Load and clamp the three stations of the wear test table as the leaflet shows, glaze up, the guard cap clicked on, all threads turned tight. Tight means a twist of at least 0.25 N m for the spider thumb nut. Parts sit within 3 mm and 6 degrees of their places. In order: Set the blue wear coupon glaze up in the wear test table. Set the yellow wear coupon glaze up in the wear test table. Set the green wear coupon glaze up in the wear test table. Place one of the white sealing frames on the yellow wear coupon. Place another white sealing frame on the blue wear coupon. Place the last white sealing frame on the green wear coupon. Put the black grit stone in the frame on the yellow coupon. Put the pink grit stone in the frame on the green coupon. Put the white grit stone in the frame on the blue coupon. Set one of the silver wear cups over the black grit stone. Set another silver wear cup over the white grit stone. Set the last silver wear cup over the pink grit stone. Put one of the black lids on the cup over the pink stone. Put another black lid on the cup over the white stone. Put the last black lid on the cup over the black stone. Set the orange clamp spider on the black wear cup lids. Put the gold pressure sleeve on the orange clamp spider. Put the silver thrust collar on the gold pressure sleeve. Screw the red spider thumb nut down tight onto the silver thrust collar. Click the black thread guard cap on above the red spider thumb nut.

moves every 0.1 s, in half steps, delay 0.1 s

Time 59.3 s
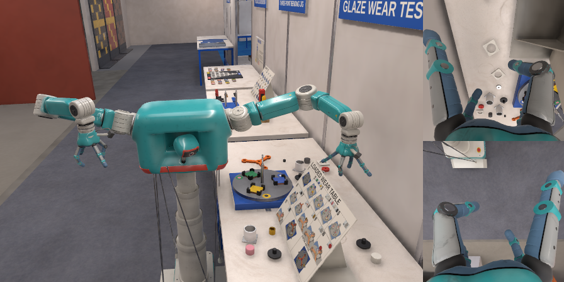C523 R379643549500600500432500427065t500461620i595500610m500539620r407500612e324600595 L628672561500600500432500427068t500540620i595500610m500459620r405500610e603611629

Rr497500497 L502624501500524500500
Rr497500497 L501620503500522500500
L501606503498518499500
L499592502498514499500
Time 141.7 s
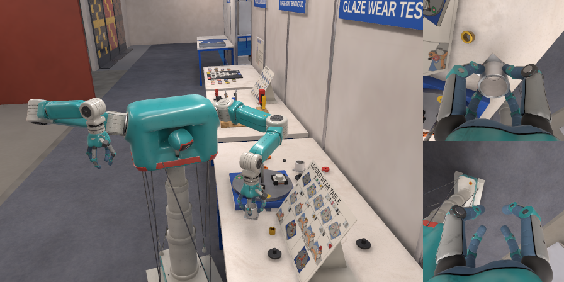C523 R390643546500600500402500519044t500471623i529500623m500529623r471500623e325600577 L532699547500600499469499405043t500528622i528500622m500472621r472500621e568636610

L524454627501512501500
L522470631503512500500e555470599
L524476630501512499500e546462604
L523496623503510500500e536472602
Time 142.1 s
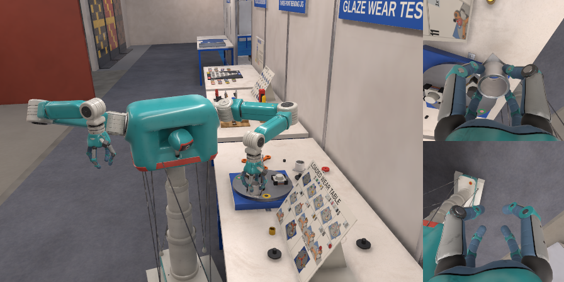C523 R390643546500600500402500519044t500471623i529500623m500529623r471500623e325600577 L537689574500600499461499408043t500528622i528500622m500472621r472500621e582627631

L519510610501508501500
L513518583501506501500
L509518554
L504512526503502500500
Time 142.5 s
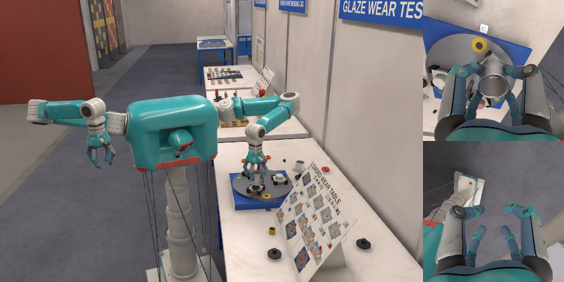C523 R390643546500600500402500519044t500471623i529500623m500529623r471500623e325601577 L541691597500600499455499411043t500528622i528500622m500472621r472500621e588623651

hold
L499498501
hold
L500498503
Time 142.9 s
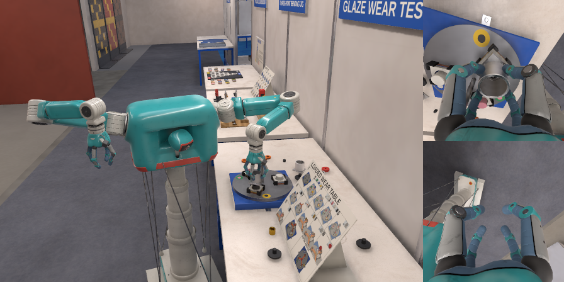C523 R390643546500600500402500519044t500471623i529500623m500529623r471500623e325601577 L542693601500600500454500411043t500528622i528500622m500472621r472500621e589623653

L501506501500506500500
L503514500500510500500
L501514501
L500510503
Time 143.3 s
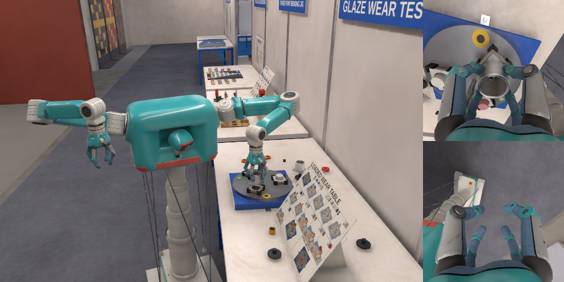C523 R390643546500600500402500519044t500471623i529500623m500529623r471500623e325601577 L542695601500600501451500413043t500528622i528500622m500472621r472500621e589624653

L500508503
L500508500
L500508500
L499506501
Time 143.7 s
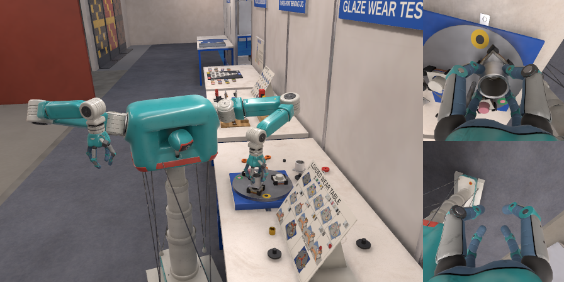C523 R390643546500600500402500519044t500471623i529500623m500529623r471500623e325601577 L542697601500600501450500413042t500528622i528500622m500472621r472500621e589625653

L499506501
L500506503
L501504501
L500502500
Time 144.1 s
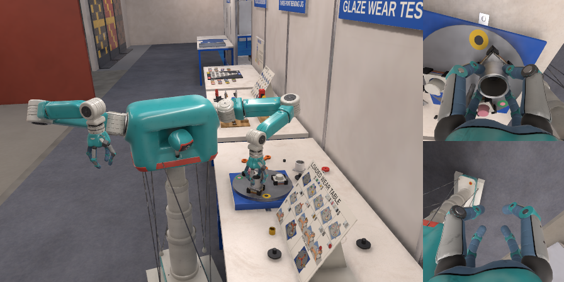C523 R390643546500600500402500519044t500471623i529500623m500529623r471500623e325601577 L542700601500600501450500413042t500528622i528500622m500472621r472500621e589627653

L499504501
L499504501
L499502501
hold
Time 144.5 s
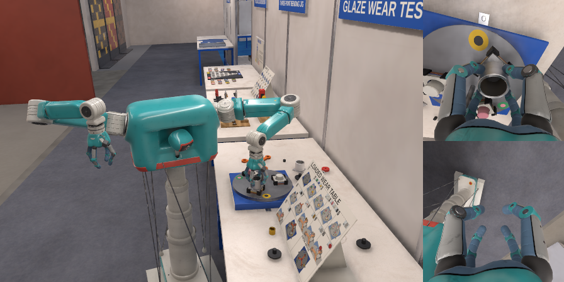C523 R390643546500600500402500519044t500471623i529500623m500529623r471500623e325601577 L542701601500600501450500413042t500528622i528500622m500472621r472500621e589627652

hold
Lt500490496i485500495m500514495r514500495
Lt500501500i499500500m500501500r501500500
Lt500501500i501500500m500499500r499500500
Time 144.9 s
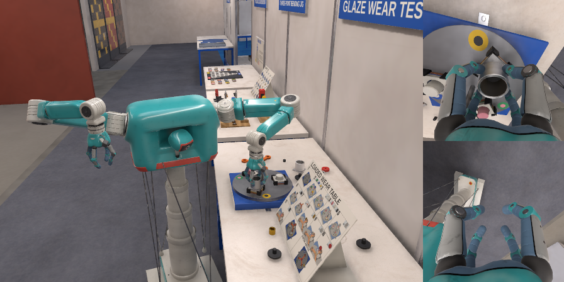C523 R390643546500600500402500519044t500471623i529500623m500529623r471500623e325601577 L542701601500600500450500413043t500529622i528500622m500472622r472500621e589627652

Lt500502500i502500500m500498500r498500500
Lt500503500i503500500m500497500r497500500
Lt500504500i503500500m500497500r497500500
Lt500502500r497500500
Lt500502501i503500501m500496501r497500501
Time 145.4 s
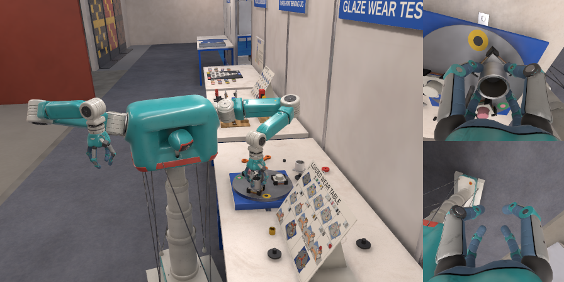C523 R390643546500600500402500519044t500471623i529500623m500529623r471500623e325601577 L542701601500600501450500413052t500534622i532500622m500468622r468500622e589627652

Lt500502501i503500501m500496501r497500501
Lt500503501i503500501r497500501
L501482501
L501456501i502500500m500498500r498500500
L524442500499502499500t500502500i503500500m500497500r497500500
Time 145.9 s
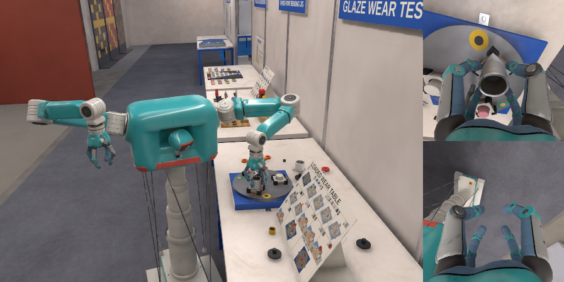C523 R390643546500600500402500519044t500471623i529500623m500529623r471500623e325601577 L542699601500600501450500413059t500537623i536500623m500464623r464500623e589627652

L565446497
L599460499500502500500
L616474505501504501500t500501500
L621484514501506501500
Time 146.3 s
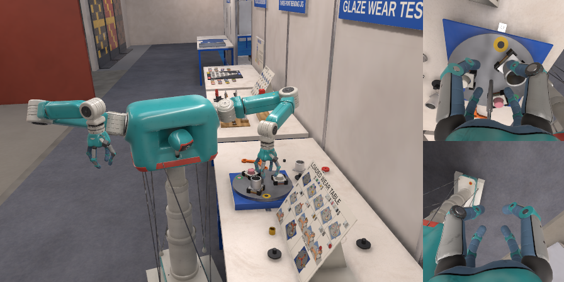C523 R390643546500600500402500519044t500471623i529500623m500529623r471500623e325601577 L558689600500600500449500414063t500538623i538500623m500462623r462500623e589620662

L619492521500506500500
L619496530500506500500
L617502537500506500500
L614508542500506500500
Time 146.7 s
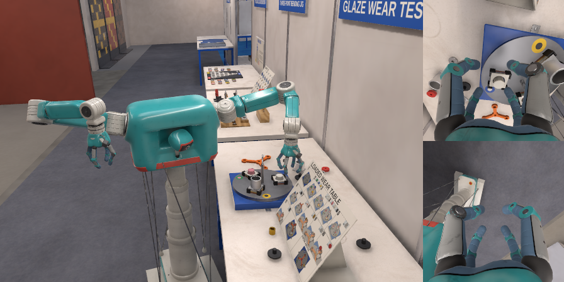C523 R390643546500600500402500519044t500471623i529500623m500529623r471500623e325601577 L584688605499600500445500416064t500539623i538500623m500462623r462500623e588616674

L611512548500506500500
L606516557501506499500
L600522566500506497500
L593530572499506499500
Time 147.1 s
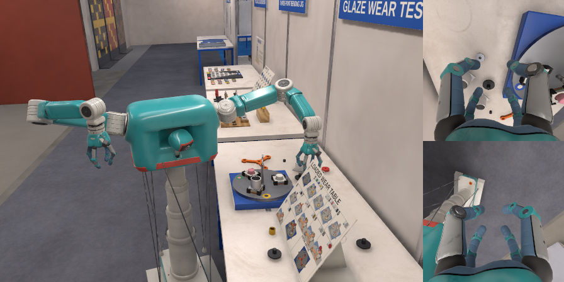C523 R390643546500600500402500519044t500471623i529500623m500529623r471500623e325601577 L608691616500600500442500419064t500539623i538500623m500462623r462500623e586615681

L584536580500506500500
L570538583500504500500
L552540577500504500500
L532536565
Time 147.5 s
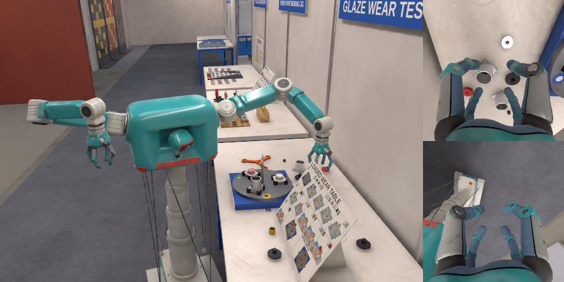C523 R390643546500600500402500519044t500471623i529500623m500529623r471500623e325601577 L626700633500600500439500421064t500539623i538500623m500462623r462500623e585615685

L519528550
L510516532
L501506513500502500500
L498500504
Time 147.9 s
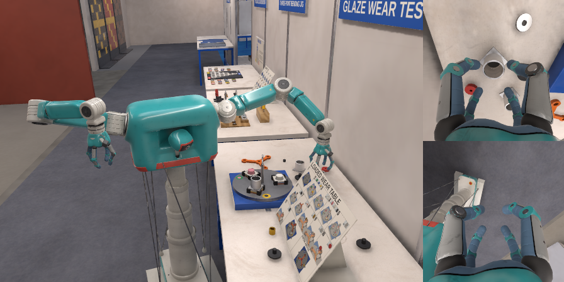C523 R390643546500600500402500519044t500471623i529500623m500529623r471500623e325601577 L630705642500600500438500421064t500539623i538500623m500462623r462500623e585615686

hold
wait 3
L500498497
hold
hold
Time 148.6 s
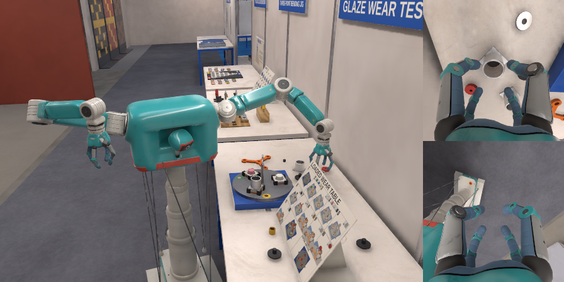C523 R390643546500600500402500519044t500471623i529500623m500529623r471500623e325601577 L629706642500600500438500422064t500539623i538500623m500462623r462500623e585615686

hold
L499520501
L500542503
L501546501
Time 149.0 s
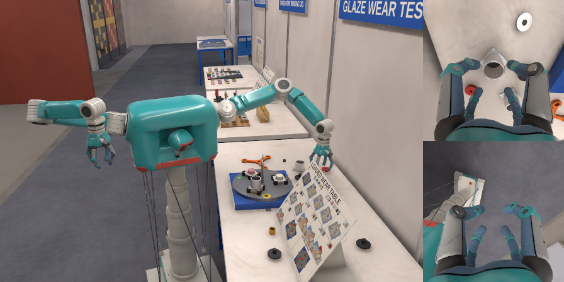C523 R389643546500600500402500519044t500471623i529500623m500529623r471500623e325601577 L629707642500600500438500422064t500539623i538500623m500462623r462500623e585616686

L500534500
L499524501e506508486
L500518500t500496500i496500500m500504500r504500500
L501512499t500495500i495500500r505500500
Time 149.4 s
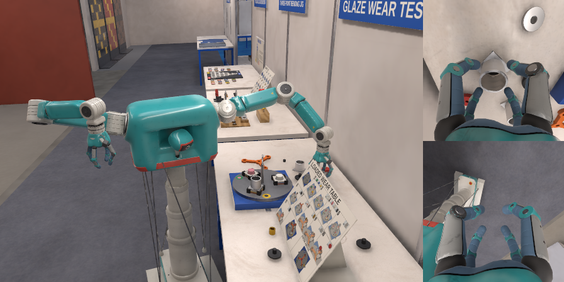C523 R390643546500600500402500519044t500471623i529500623m500529623r471500623e325600577 L629716642500600500438500422064t500539623i538500623m500462623r462500623e587619683

L500510503m500504500
Lt500496499i495500499m500505499r505500499
Lt500489497i484500496m500516496r515500496
Lt500497500i496500500m500503500r503500500
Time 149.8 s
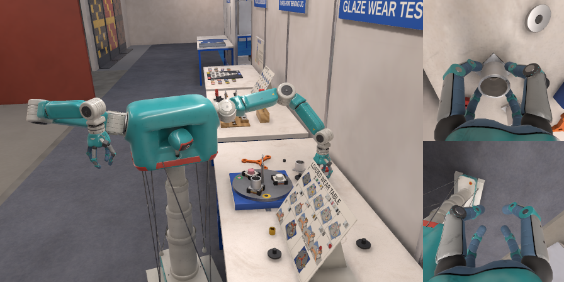C523 R390643546500600500402500519044t500471623i529500623m500529623r471500623e325600577 L630718642500600500438500422054t500534623i534500623m500466623r466500623e588620682

Lt500492498i489500497m500510497r511500497
Lt500484494i478500491m500521492r523500491
Lt500479491i471500486m500528487r530500486
Li472500486
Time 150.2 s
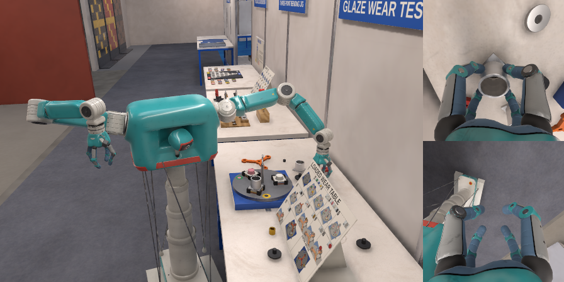C523 R390643546500600500402500519044t500471623i529500623m500529623r471500623e325600577 L630718642500600500438500422044t500529622i528500622m500472622r471500622e588620682

hold
hold
L496474498
L489448494
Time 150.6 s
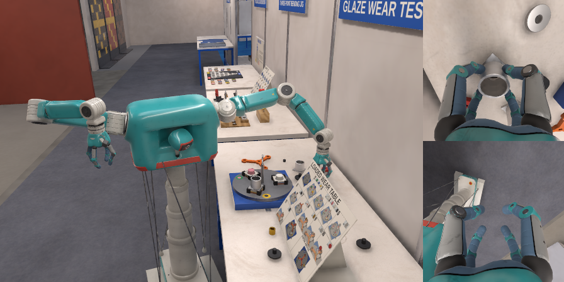C523 R390643546500600500402500519044t500471623i529500623m500529623r471500623e325600577 L630718642500600500438500422042t500528622i528500622m500472621r472500622e588620682

L470432484
L449428474
L432430461
L423438457
